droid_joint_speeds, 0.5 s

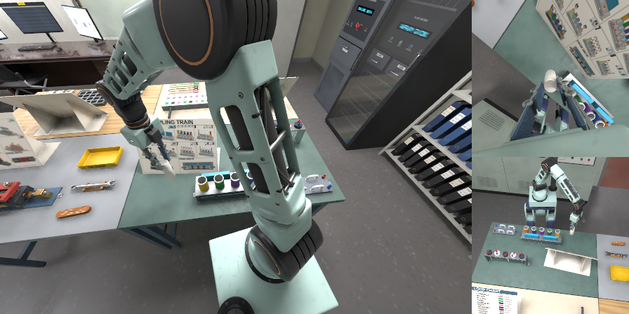R joints -21 24 19 100 -8 58 -7, 417 287 272, -1 0 -100, 77 -64 -1, 33. Torso joints 444. Base. Head -16 52. Camera -7 115 754, 59 -17 -79, -28 -96 0

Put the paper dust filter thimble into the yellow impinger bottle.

[0.00, 0.00, 0.00, -0.01, 0.00, 0.00, 0.00, 0.87, 0.000, -0.054, -0.143, -0.005, 0.00, 0.00]
